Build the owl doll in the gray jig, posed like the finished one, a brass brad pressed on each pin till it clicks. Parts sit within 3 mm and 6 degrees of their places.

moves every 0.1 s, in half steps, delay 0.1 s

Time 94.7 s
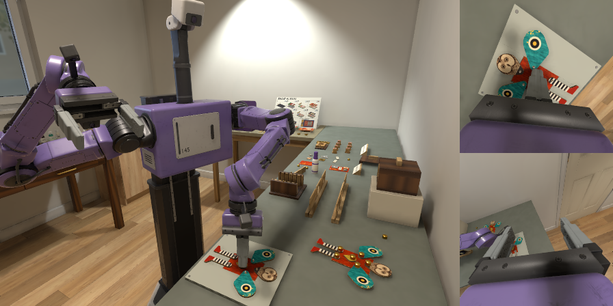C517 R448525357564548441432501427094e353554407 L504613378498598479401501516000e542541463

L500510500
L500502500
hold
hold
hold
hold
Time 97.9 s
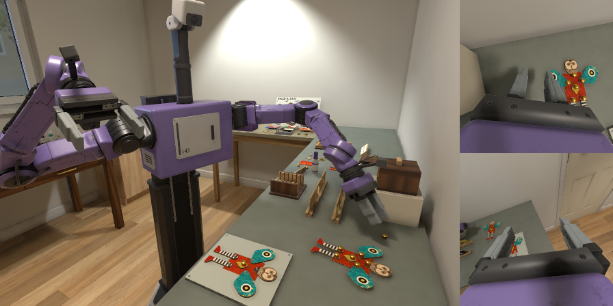C517 R448525356564548441432501427094e353554407 L604602404539576448420500440035e579541514

L531550508
L508548503
L502542501
L500532500
L500524500
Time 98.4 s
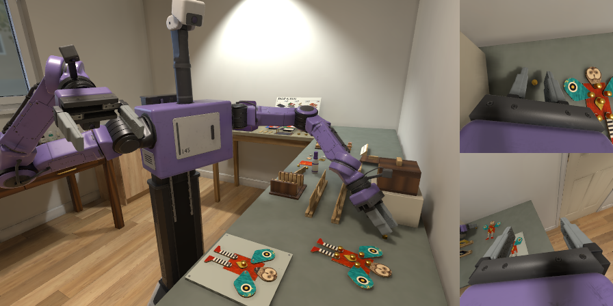C517 R448525356564548441432501427094e353554407 L612612406544573448424500435035e579546514

L500518500
L500512500
L500506500
hold
hold
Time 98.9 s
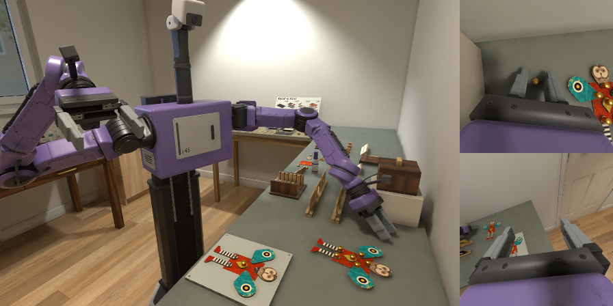C517 R448525356564548441432501427094e353554407 L612616406545573448424500435035e578547513

hold
L500500500500500500465
hold
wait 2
L500494500
L500484500
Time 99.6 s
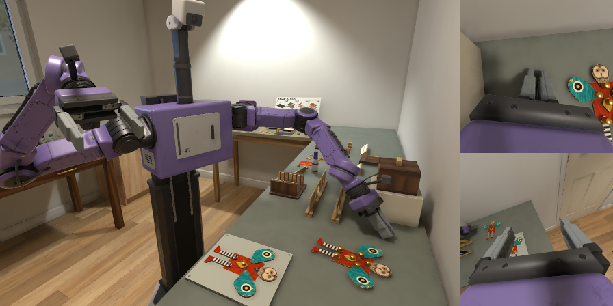C517 R448525356564548441432501427094e353554407 L612616406545573448424500435012e578548513

L494468498
L486452496500502500500
L460444488500504500500
L426442478500508500500
L393450466500510500500
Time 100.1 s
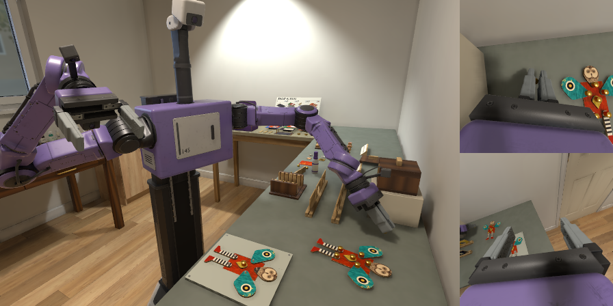C517 R448525356564548441432501427094e353554407 L610609406544573448423500436012e579544514

L373460460500512500500
L368472457500514500500
L365482457502514501500
L367488458500514500500
L365492457500514500500
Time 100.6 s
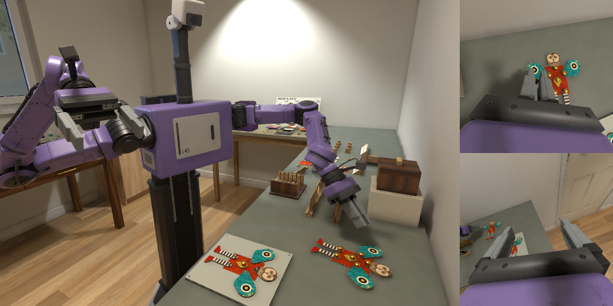C517 R448525356564548441432501427094e353554407 L585601397540573444418500443012e577539508

L365496457500514500500e477498437
L364498456499514502500e473504435
L364502459499514502500
L364506459500514500500
L364508459500514500500
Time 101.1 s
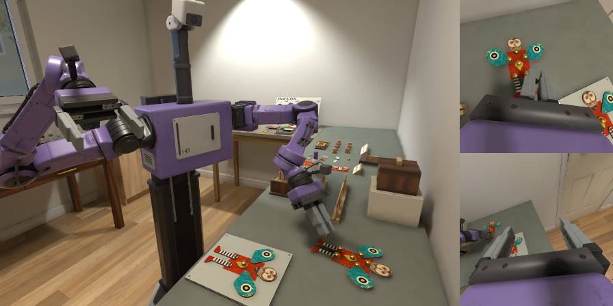C517 R448525356564548441432501427094e353554407 L557600388534573440413500451012e573539495

L365512457500514500500
L367518458500514500500
L367524458500514500500
L380528464500514500500
L400532470499512502500
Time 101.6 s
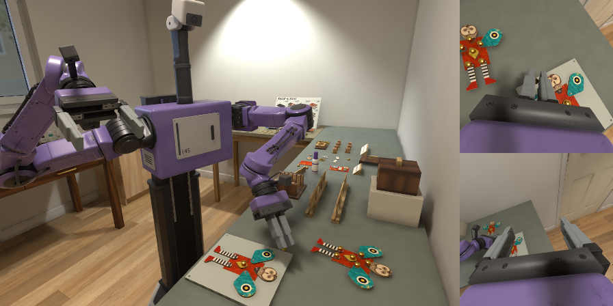C517 R448525356564548441432501427094e353554407 L529603379528573438408501460012e562540478

L430532478
L458528487
L480522494500502500500
hold
hold
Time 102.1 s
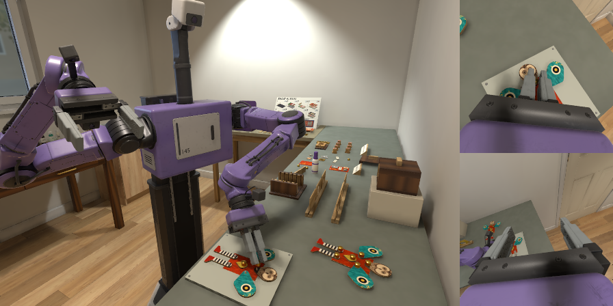C517 R448525356564548441432501427094e353554407 L514609374524573436406500465012e553544470

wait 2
L501502503
L501504503
L501506503
L499508502
L500508500
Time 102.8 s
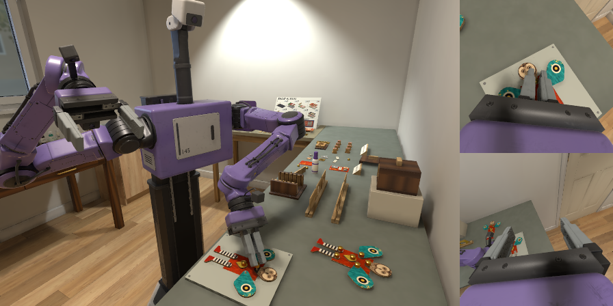C517 R448525356564548441432501427094e353554407 L514611375524573436406500465012e553545470

L500508500
L500508500
L500508500
hold
L500504500
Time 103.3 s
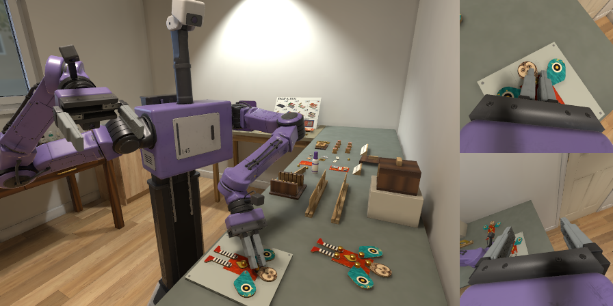C517 R448525356564548441432501427094e353554407 L513612375524573436406500465012e553546470

hold
hold
hold
L502502501500500500510
L502502501500500500507
hold
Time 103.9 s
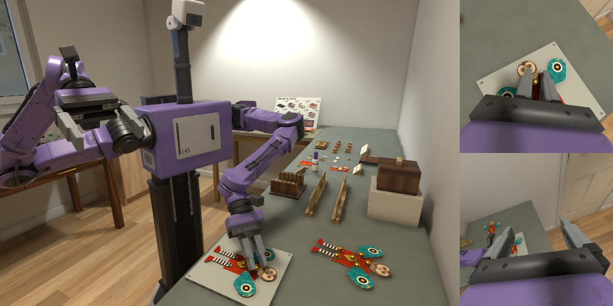C517 R448525356564548441432501427094e353554407 L513613375524573436406500465022e553546470

L500498500
hold
L500490500
L500484500
L500480500
L500482500
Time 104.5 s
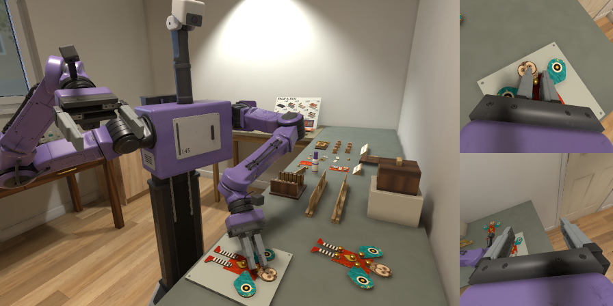C517 R448525356564548441432501427094e353554407 L513612375524573436406500465019e553546470

L499488502
hold
hold
hold
L500500500500500500481
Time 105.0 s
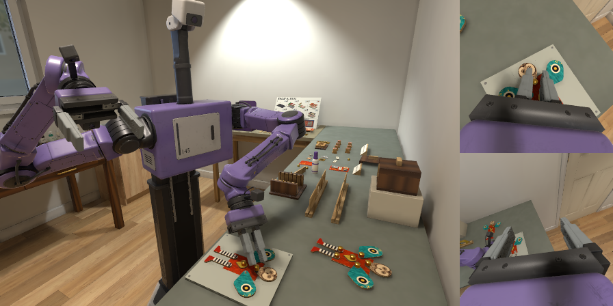C517 R448525356564548441432501427094e353554407 L513609375524573436406500465019e553544470

hold
hold
hold
L501504503
L501508503
L502514501
